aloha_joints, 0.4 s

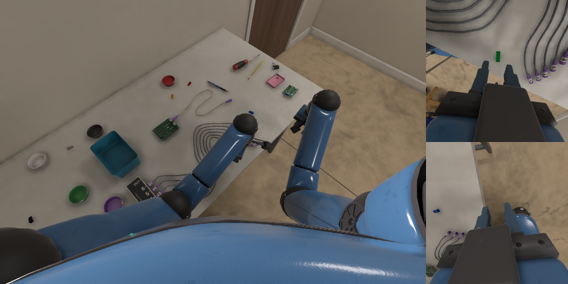R joints 26 12 104 0 -104 23, 494 -413 99, 18 -9 -98, -74 -67 -8, 30. L joints -47 22 82 0 -105 105, 415 -141 60, 0 0 -100, 85 -52 0, 33. Torso joints 695. Base. Head -6 62. Camera 95 -7 802, 47 -5 -88, -10 -99 0
[-0.815, 0.392, 1.438, 0.003, -1.832, 1.839, 0.35, 0.446, 0.210, 1.816, 0.001, -1.820, 0.393, 0.32, 0.695, 0.000, 0.000, 0.000, -0.104, 1.082]

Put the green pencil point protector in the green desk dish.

[-0.814, 0.391, 1.420, 0.003, -1.814, 1.838, 0.35, 0.446, 0.207, 1.815, 0.001, -1.818, 0.392, 0.32, 0.695, 0.000, 0.000, 0.000, -0.101, 1.082]
